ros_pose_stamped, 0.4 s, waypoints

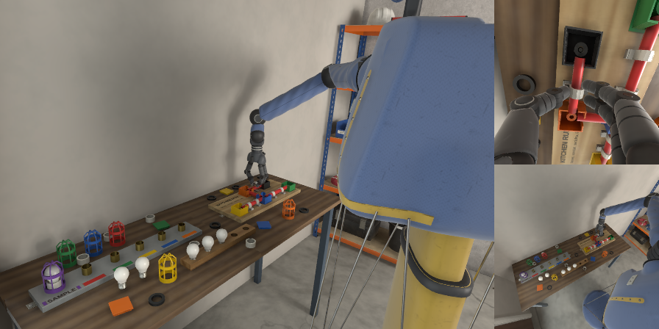R 558 -712 69, -3 3 -100, -92 38 4, 22, tips 0 -23 176, 15 19 177, -15 24 179. Base. Camera 239 964 744, 21 -92 -32, -97 -23 5
pose: {position: {x: 0.5584, y: -0.7122, z: 0.0690}, orientation: {x: 0.555, y: -0.832, z: -0.019, w: 0.004}}
gripper: {position: 0.0216}
thumb: {thumb_x: 0.0000, thumb_y: -0.0226, thumb_z: 0.1764}
index: {index_x: 0.0152, index_y: 0.0186, index_z: 0.1772}
middle: {middle_x: -0.0152, middle_y: 0.0244, middle_z: 0.1788}
base: {forward: 0.0000, left: 0.0000, turn_left: 0.000}

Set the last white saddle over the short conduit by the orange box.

pose: {position: {x: 0.5585, y: -0.7121, z: 0.0649}, orientation: {x: 0.558, y: -0.829, z: -0.020, w: 0.005}}
gripper: {position: 0.0070}
thumb: {thumb_x: 0.0000, thumb_y: -0.0150, thumb_z: 0.1736}
index: {index_x: 0.0152, index_y: 0.0160, index_z: 0.1764}
middle: {middle_x: -0.0152, middle_y: 0.0133, middle_z: 0.1748}
base: {forward: -0.0001, left: 0.0000, turn_left: -0.001}
